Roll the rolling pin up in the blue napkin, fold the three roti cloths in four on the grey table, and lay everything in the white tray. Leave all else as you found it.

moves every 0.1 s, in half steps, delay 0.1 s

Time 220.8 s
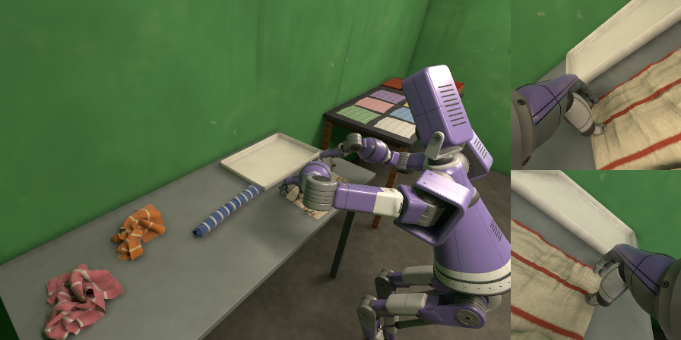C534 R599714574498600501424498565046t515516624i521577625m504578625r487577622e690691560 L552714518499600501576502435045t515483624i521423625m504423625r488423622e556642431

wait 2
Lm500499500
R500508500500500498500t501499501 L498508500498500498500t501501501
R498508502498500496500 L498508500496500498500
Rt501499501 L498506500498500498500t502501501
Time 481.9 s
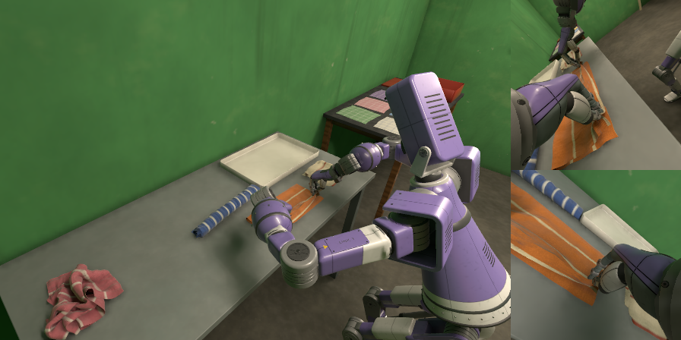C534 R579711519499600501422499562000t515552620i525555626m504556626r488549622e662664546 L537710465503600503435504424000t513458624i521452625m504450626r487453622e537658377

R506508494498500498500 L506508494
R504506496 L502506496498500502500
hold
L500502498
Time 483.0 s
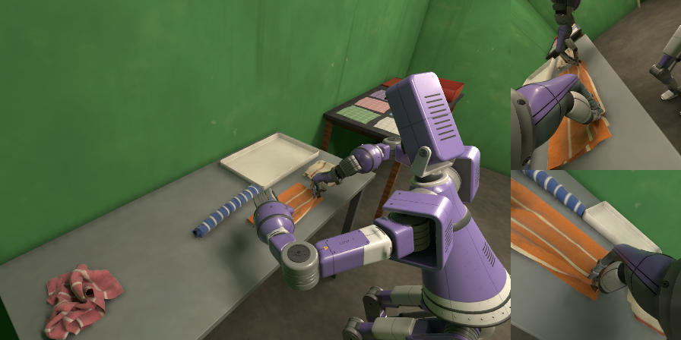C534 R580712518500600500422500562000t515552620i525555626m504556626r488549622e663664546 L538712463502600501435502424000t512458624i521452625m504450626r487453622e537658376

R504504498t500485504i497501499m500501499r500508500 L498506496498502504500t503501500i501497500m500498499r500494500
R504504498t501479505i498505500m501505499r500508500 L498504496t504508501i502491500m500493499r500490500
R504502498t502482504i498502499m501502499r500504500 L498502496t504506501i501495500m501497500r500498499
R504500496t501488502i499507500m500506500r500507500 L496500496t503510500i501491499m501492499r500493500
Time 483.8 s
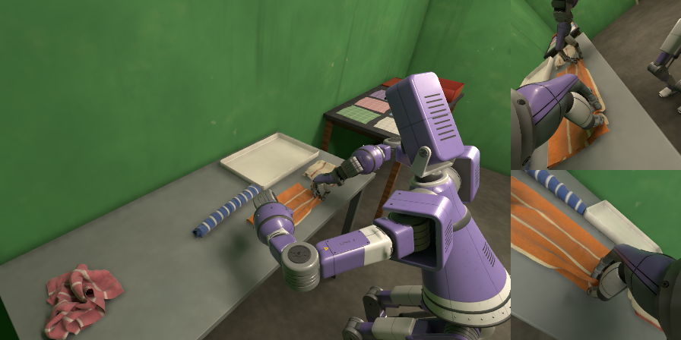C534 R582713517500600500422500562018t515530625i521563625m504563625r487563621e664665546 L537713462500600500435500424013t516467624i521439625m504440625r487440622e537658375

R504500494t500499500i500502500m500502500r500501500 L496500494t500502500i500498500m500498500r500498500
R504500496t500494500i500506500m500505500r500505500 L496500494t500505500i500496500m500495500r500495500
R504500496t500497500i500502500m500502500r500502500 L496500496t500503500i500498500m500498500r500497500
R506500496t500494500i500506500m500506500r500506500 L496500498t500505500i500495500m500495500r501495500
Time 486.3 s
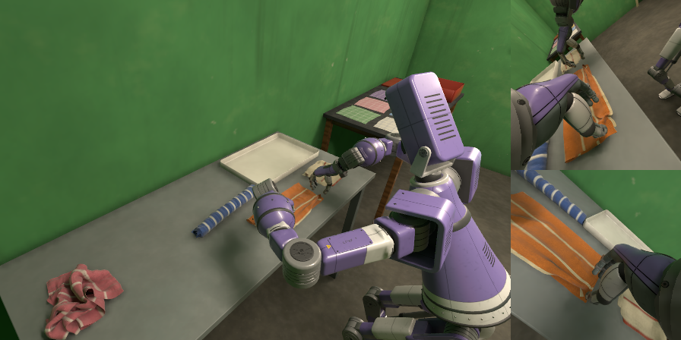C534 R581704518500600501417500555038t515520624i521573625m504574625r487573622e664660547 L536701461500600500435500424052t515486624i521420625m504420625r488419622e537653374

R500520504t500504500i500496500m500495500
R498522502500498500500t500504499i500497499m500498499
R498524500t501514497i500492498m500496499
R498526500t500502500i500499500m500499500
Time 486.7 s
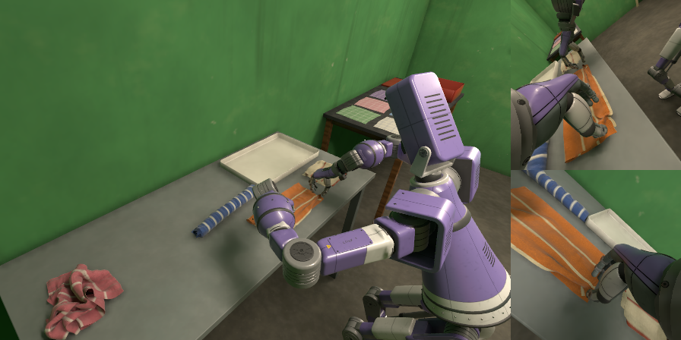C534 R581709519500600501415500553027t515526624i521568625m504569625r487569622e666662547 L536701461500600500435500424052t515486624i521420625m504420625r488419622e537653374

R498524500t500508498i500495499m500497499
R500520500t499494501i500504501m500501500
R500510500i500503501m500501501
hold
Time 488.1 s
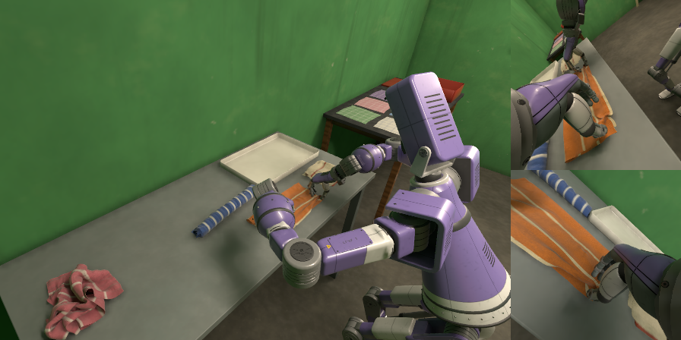C534 R580714519500600501415500553027t515525624i521568626m504568626r487568622e666665546 L536701461500600500435500424052t515486624i521420625m504420625r488419622e537653374

R500502498
hold
R500504500
R500504500
R502504500t500498500i500502500m500503500r500502500
R504504498t500497500i500503500
R504504496t500494500i500506500m500506500r500505500
R506504496i500506500m500506500
R506504496t500492500i500507500m500507500r500504500
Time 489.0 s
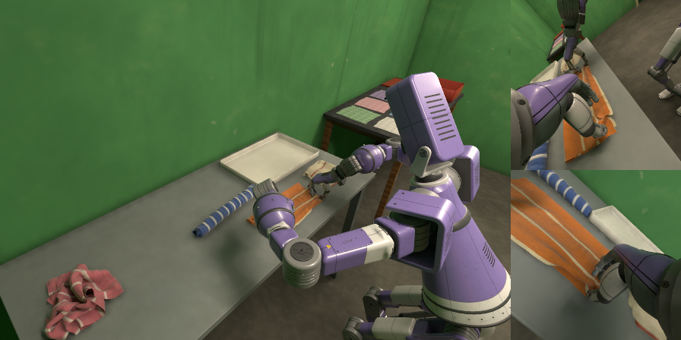C534 R581714519500600501415500553031t515524624i521570625m504570625r487571622e666665546 L536701461500600500435500424052t515486624i521420625m504420625r488419622e537653374

R506504496t501493500i500506500m500506500r500503500
R506504498t500495500i500508500m500507500r500505500
R504502498t500498500m500506500
R504502498t500497500i500508499m500508500r500505500
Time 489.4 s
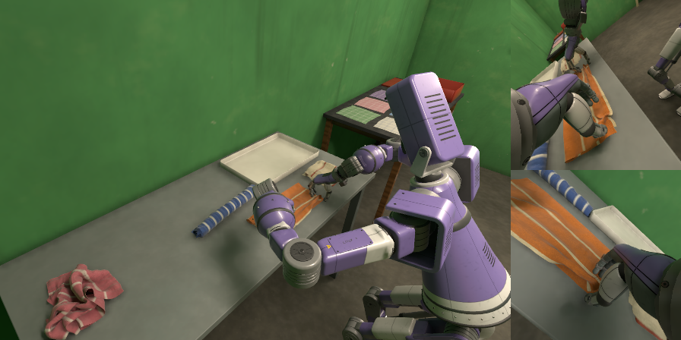C534 R582714518500600501415499553046t515516624i521577625m504577625r487576622e667665546 L536701461500600500435500424052t515486624i521420625m504420625r488419622e537653374

R504504496
R506504498t500497500i500506500m500505501r500503500
R504502498i500499501
Ri500497501
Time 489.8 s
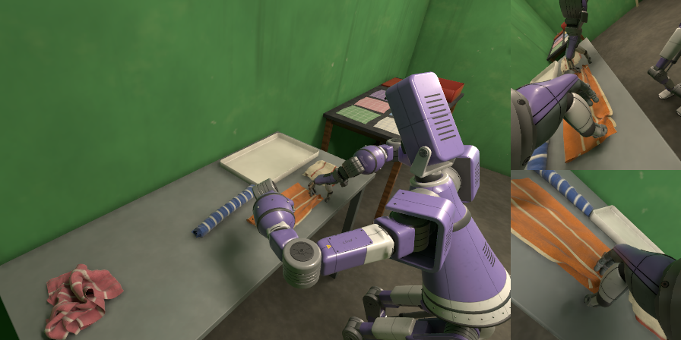C534 R583714517500600501415499553055t515514624i521585624m504584624r487581622e667666546 L536701461500600500435500424052t515486624i521420625m504420625r488419622e537653374

Rm500501501
Ri500498500m500500501
Rm500499501
R502504500i500499500
R502502500498500500500t500501500m500501500r500498500
R500496500498498500500t500506500i500497500m500499500r500496500
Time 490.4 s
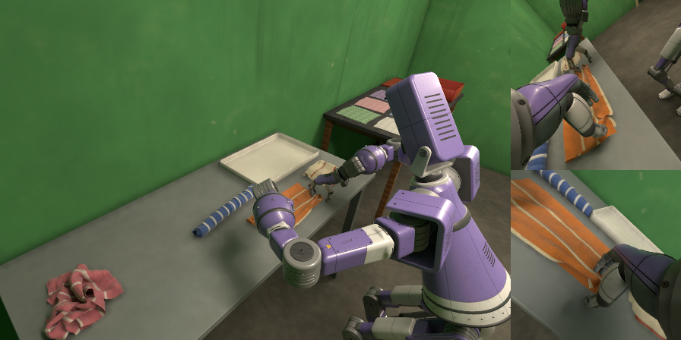C534 R583714517500600501415499553056t515512624i521582625m504584625r487582622e668666546 L536701461500600500435500424052t515486624i521420625m504420625r488419622e537653374

R498492500496496498500t500502500i500498500m500498500r500498500
R496486502496496498500m500495500
R494488502t500501500i500497500m500495500r500499500
R494492502500498500500m500495500
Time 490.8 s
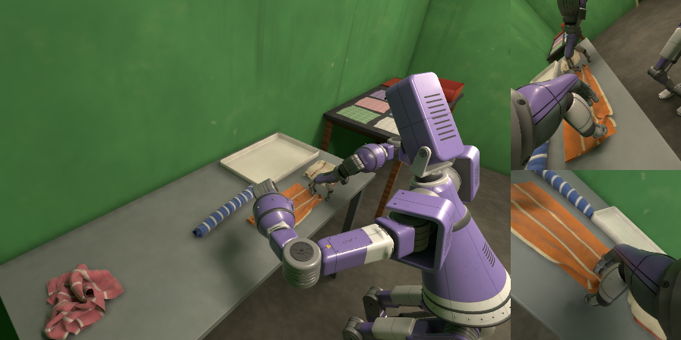C534 R583712517501600499414501551050t515515624i521580625m504581625r487579622e668665546 L536701461500600500435500424052t515486624i521420625m504420625r488419622e537653374

R494498502t500504500i500495500m500495500r500496500
R494498502t500501500i500499500m500498500r500496500
R494498502t500509499i500495499m500498499r500494500
R494498504t500501500i500498500m500498500r500498500
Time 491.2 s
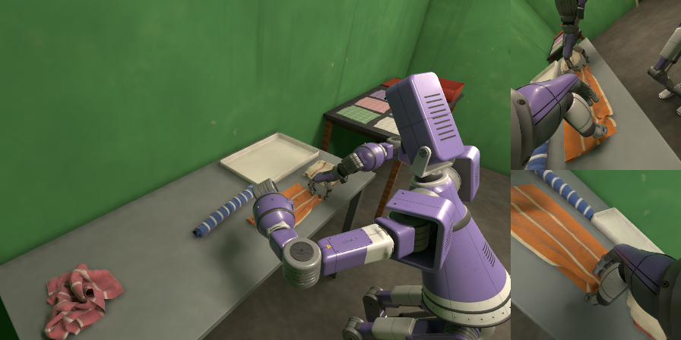C534 R581712517501600499414501551043t515518624i521576625m504576625r487575622e667664546 L536701461500600500435500424052t515486624i521420625m504420625r488419622e537653374

R494500504t500504500i500496500m500495500r500495500
R494500504t500503501i500496501r500496500
R494500502i500496500m500495500r500495500
R496498502t500504500i500495500m500495500r500497500
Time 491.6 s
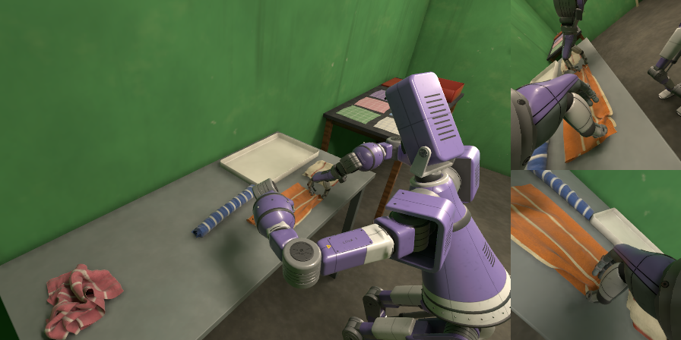C534 R580712518501600499414501551033t515523625i521571626m504572625r487570622e666664546 L536701461500600500435500424052t515486624i521420625m504420625r488419622e537653374

R496502502t500505500i500496500m500495500r500497500
R496508502t500504499i500498500m500499500
R498514502t501513497i500493498m500498499
R498514502t500503499i500497499m500499500
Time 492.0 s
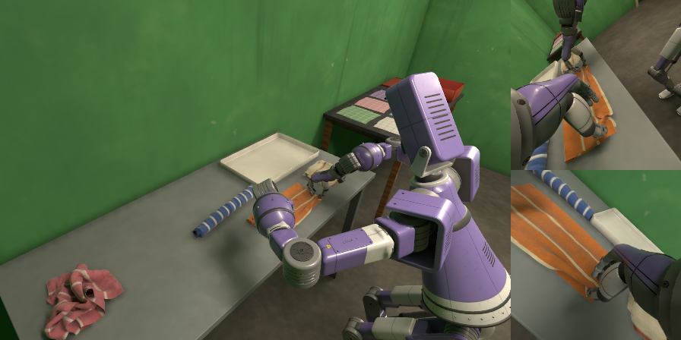C534 R579712518501600499414501551024t515528624i521566625m504567625r487566622e666664546 L536701461500600500435500424052t515486624i521420625m504420625r488419622e537653374

R500510500t500509498i500494499m500497500
Rt499496501i500502501m500501501r500498500
R500502500t499494501i500503501m500499500r501500500
Rr500501500
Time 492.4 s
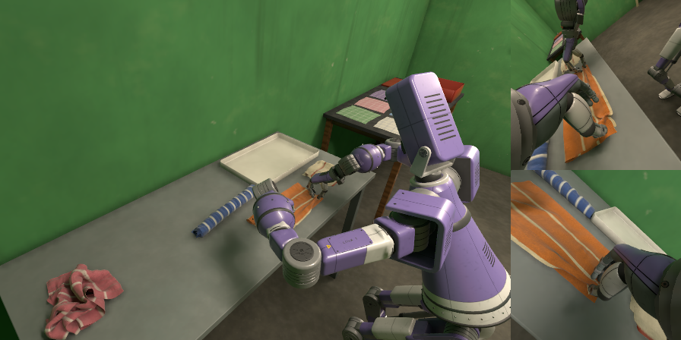C534 R579714519501600499414501551015t515534623i521562625m504566625r487565622e666665546 L536701461500600500435500424052t515486624i521420625m504420625r488419622e537653374

Rt500496501r500501500
Rm500500501
Rt500498501i500502500
Rm500501501
R500504500i500501500
Rm500501500
Ri500499500
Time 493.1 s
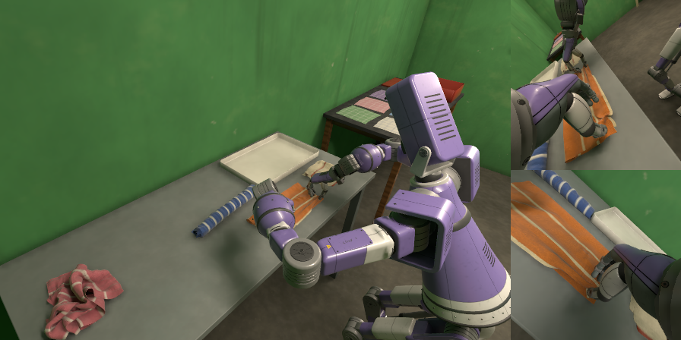C534 R579714519501600499414501551022t515529624i521566625m504565625r488566622e666665546 L536701461500600500435500424052t515486624i521420625m504420625r488419622e537653374

Rt501498500
hold
Rm500502500
Rt500496500i500502500m500503500r500501500
R502504498t500495501i500503500m500505501r500503500
R506504498r500502500
R508504498t501492501i500505500m500507501r500504500
R508504500t500494500i500502500m500505500r500501500
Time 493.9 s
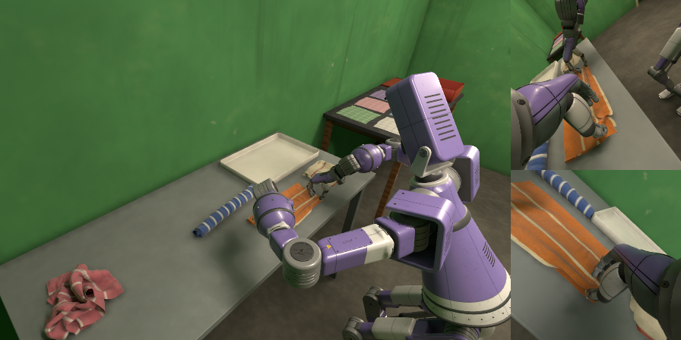C534 R580714519500600499414501551028t515525625i521568625m504569625r488569622e666665546 L536701461500600500435500424052t515486624i521420625m504420625r488419622e537653374

R508504500t500490500i500505500m499508500r500505500
R506504500t500494500i500501500m499505500r500502500
R506502498t500492500i500506501m499509501r500506500
R506502498t499500500i500504500m500507501r500503500
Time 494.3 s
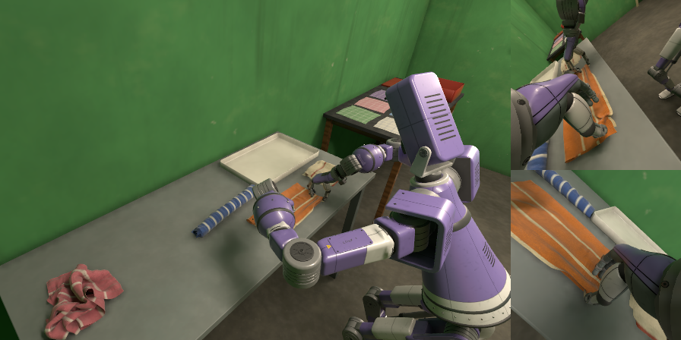C534 R581714518500600499414501551041t515517625i521572625m504574625r488572622e667665546 L536701461500600500435500424052t515486624i521420625m504420625r488419622e537653374

R508504500t500499500i500508500m500509501r500506500
R508504500t500502500r500503500
R508504500t500498500i500508500m500508500r500505500
R506504500i500503500
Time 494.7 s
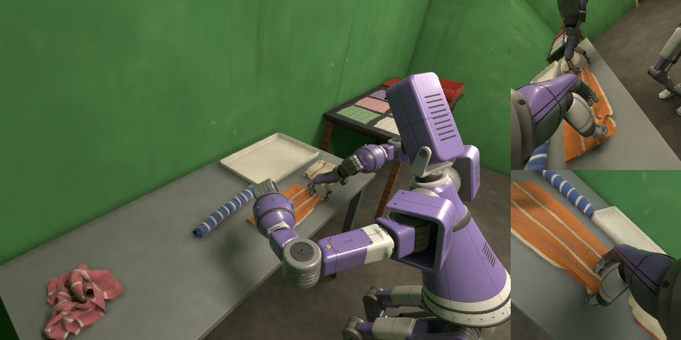C534 R582714518500600499414500551050t515515625i521579625m504581625r488578622e668665546 L536701461500600500435500424052t515486624i521420625m504420625r488419622e537653374

Ri500499500
Rm501502501
Rm501500501
Ri500498500m500499501
Rt500499500i500499500r500501500 Lt500501500
R500498500i500501500 L502500502i500499500r500499500
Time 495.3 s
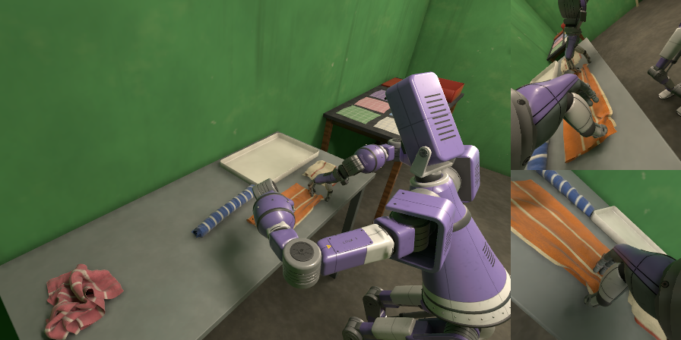C534 R583714518500600500414500551054t515514625i521580625m504585625r487581622e669665546 L536701461500600500435500424052t515486624i521420625m504420625r488419622e537653374

R500492500498496498500t500498500i500502500r500502500 L504498504500498500500
R498478500500492500500t500497500i500504500m500501501r500503500 L508498506t500503500i500497500m500498500r500497500
R494464502500488500500t500498500i500502500m500499500r500502500 L510496508t500501500i500499500m500499500r500499500
R490462502500484500500t500496500i500503500m500501500r500503500 L512496510t500503500i500497500m500497500r500497500
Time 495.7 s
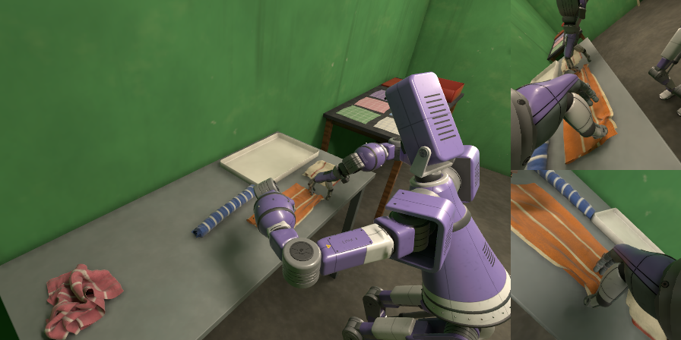C534 R583711518500600499412501548057t515511625i521583625m504585626r487584622e669664546 L537701462500600500435500424055t515488624i521418625m504419625r488417622e537653374

R486470503500480500500t500498500i500501500m500500499r500501500 L514496513t500501500i500499500m500499500r500499500
R482476505500476500500t500497500i500503500m500502500r500503500 L513496515t500503500i500497500m500497500r500497500
R478480505500472500500i500502500m500501500r500501500 L513496515t500501500i500499500m500499500r500499500
R472480505500470502500t500497500i500503500m500502500r500503500 L514496513500500498500t501503500i500498500m500497500r500497500
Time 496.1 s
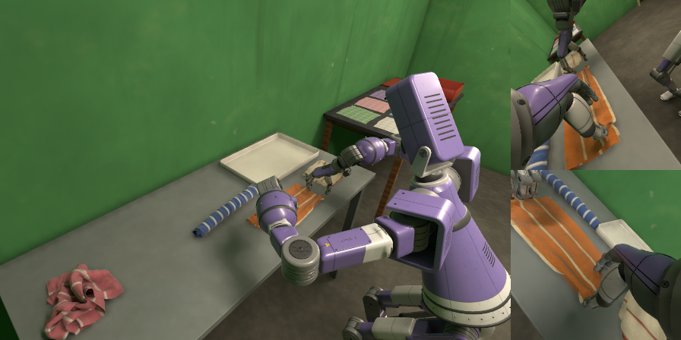C534 R579705519501600499406501534062t515509625i521585625m504586626r487586622e669661547 L540700464500600500435500424059t514490624i521416625m504416625r487415622e536653376

R468482505500470502500t500498500i500501500r500501500 L514496513t501501500i500499500m500499500r500499500
R464484507500470500500t500498500i500502500m500502500r500502500 L513496515t500503500i500498500m500497500r500498500
R460486506500468500500e474484501 L513498515t500501500i500499500m500499500r500499500
R458488504498466500500t500498500r500502500 L513498515t500502500i500498500m500498500r500498500
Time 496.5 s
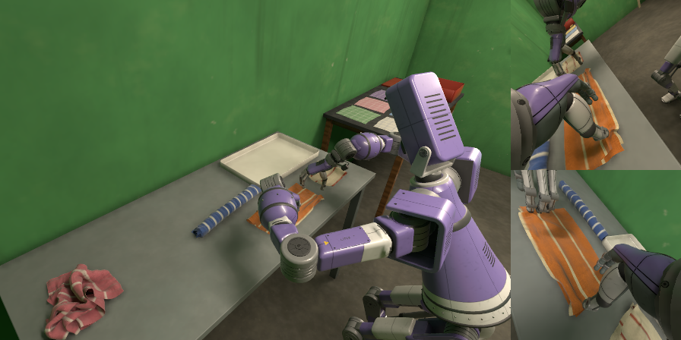C534 R573702520501600500401501513066t515506625i521587625m504587626r487588622e666659547 L542699467500600500435500424063t515492624i521414625m504414625r487413622e536654378

R458488504498466502500i500501500m500502500r500502500 L513498515i500499500r500499500
R458492502500466502500i500501500 L513498515t500502500i500498500m500498500r500498500
R456492502500466502500t500498500i500502500 L515498517t500501500i500499500m500499500r500499500
R456494500500466500500m500501500r500501500 L515498517t500502500i500498500m500498500r500498500
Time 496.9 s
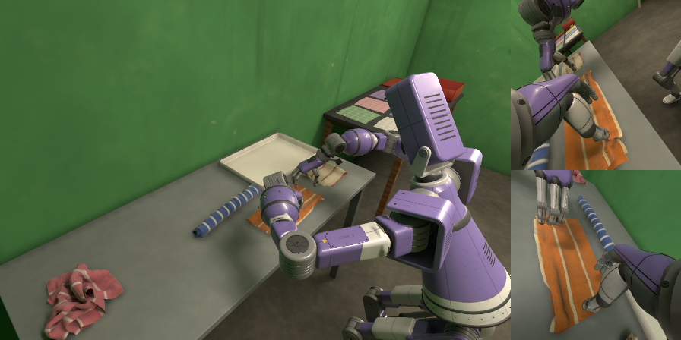C534 R564700520500600499401500489069t515505625i521589625m504589626r487590622e660657547 L545699470500600500435500424067t515494624i521412625m504412625r487412622e535654381

R456496498500466500500t500498500i500502500m500502500r500502500 L515500519t500501500i500499500m500499500r500499500e498496512
R456500494500466500500 L517500519t500502500i500498500m500498500r500498500e497496516
R456502492500468502500t500498500i500502500m500502500r500502500 L519500523m500499500r500499500e497500520
R453506486500466500500 L521504527t500503500i500497500m500497500r500497500e497504524
